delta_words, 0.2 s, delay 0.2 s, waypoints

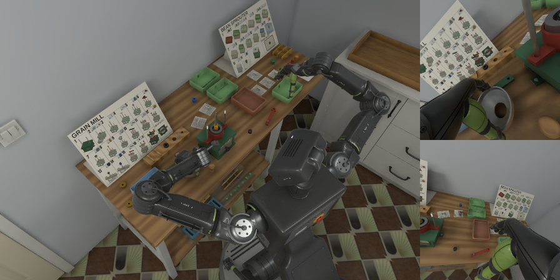R 309 971 987, -23 97 -10, -39 0 92, 96, tips 15 -12 123, 21 106 124, 4 106 125, -13 107 122, -28 104 102. L -114 1230 742, -1 100 -1, 74 0 -67, 96, tips 14 11 123, 24 -100 125, 6 -100 126, -10 -43 56, -22 -42 51. Base. Camera 1287, -1 81 59, 100 1 0

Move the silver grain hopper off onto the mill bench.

R right 0 tipaway 0 L down 1 tipaway 1 tipright 1t497510496i501490497m500489498r500500500l500500500 B500500500
